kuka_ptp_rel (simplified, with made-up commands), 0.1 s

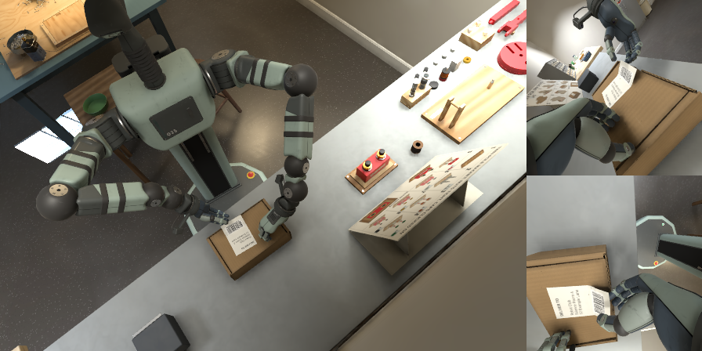R joints 120 30 46 132 26 16 145, 421 -35 106, 67 64 -38, -43 -9 -90, 25, tips 13 20 104, 18 58 105, 3 58 105, -10 58 102. L joints 114 28 39 92 10 -29 -96, 514 89 86, 1 -1 -100, -9 100 -1, 39, tips 13 -13 104, 18 -65 106, 3 -65 105, -11 -66 102. Torso joints 773. Base. Camera 903 20 1170, -46 11 -88, 49 86 -15

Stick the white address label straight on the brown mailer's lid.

R: PTP_REL {A1 0.29, A2 -0.68, A3 0.24, A4 -1.05, A5 0.56, A6 -1.92, A7 0.79}
R: GRIP(20.7)
R: SET_thumb({thumb_x -0.2, thumb_y 3.1, thumb_z 0.0})
R: SET_index({index_x 0.2, index_y -2.6, index_z 0.3})
R: SET_middle({middle_x -0.5, middle_y -3.5, middle_z 0.0})
R: SET_ring({ring_x 0.0, ring_y -3.9, ring_z 0.0})
L: GRIP(40.3)
